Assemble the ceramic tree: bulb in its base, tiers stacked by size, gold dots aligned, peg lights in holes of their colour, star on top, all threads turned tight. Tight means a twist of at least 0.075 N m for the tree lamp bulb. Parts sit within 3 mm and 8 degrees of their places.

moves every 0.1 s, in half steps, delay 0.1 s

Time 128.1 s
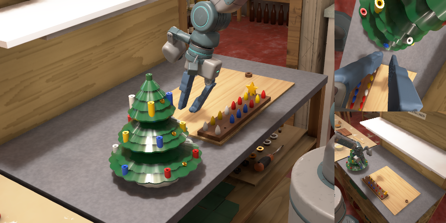C527 R502645535470595500418474550020e583526491

R554534573511478495500
R559552580513474494500
R557558576513474494500
R552556565511478496500
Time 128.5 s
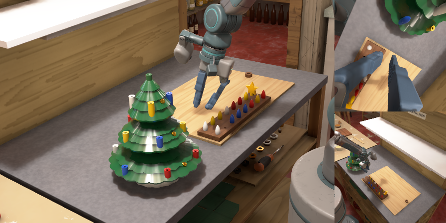C527 R514655553474596503408474530020e580529500

R538544547510484497500
R526532530508490498500
R513518515
hold
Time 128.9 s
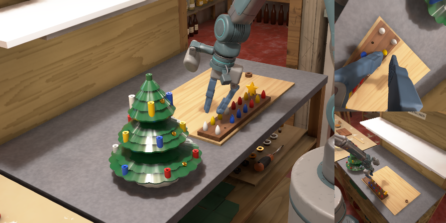C527 R520663561474597505406474521020e578530506

hold
hold
hold
hold
R499500498
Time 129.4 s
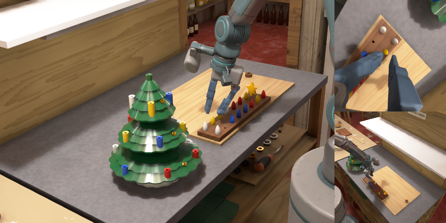C527 R520663561475597506406474521020e578531507

hold
hold
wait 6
R499504498
R499512498
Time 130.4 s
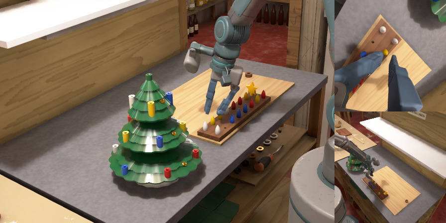C527 R520664561475597506406474521020e577531507

R499522498
R501528497
R503526497
R505520496
